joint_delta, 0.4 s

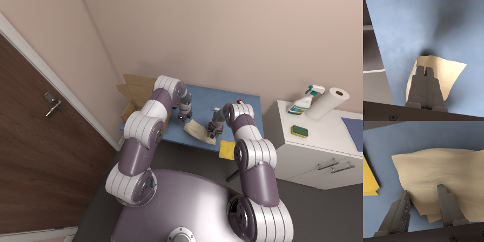R joints -13 73 13 65 0 29 13, 522 -81 814, 0 0 -100, 0 100 0, 44. L joints -8 53 20 74 0 32 -98, 526 125 909, 1 0 -100, 96 -28 1, 2. Torso joints 813. Base. Camera 14 18 1678, 55 14 -82, 24 -97 0

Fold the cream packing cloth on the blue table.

R500503500498495502505499 L498517491480499513502501 B500500500
